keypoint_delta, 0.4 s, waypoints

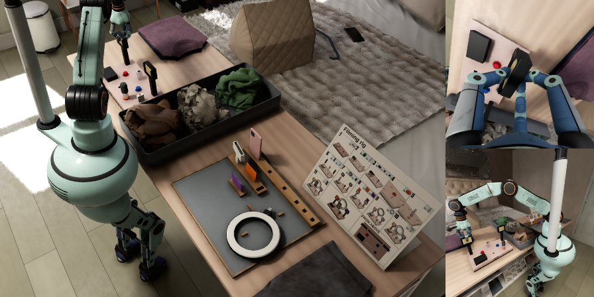R -481 1108 1741, -3 100 2, 84 1 54, 13, tips 0 -25 147, 9 5 144, -6 6 145. Base. Camera 2098, 0 74 67, 100 1 0

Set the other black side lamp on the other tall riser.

R500500500478501486521501515t500487499i518510502m479511501 B500500500
